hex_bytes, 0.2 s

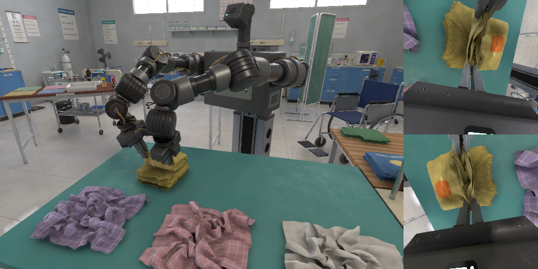R -217 388 769, 34 93 14, -40 27 -87, 7. L -118 388 714, -1 87 49, 45 -44 78, 5. Base. Camera 1277, 0 37 93, 100 0 0

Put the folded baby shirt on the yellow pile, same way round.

7E0864882800800800F007D978A868800800800FFF800800800
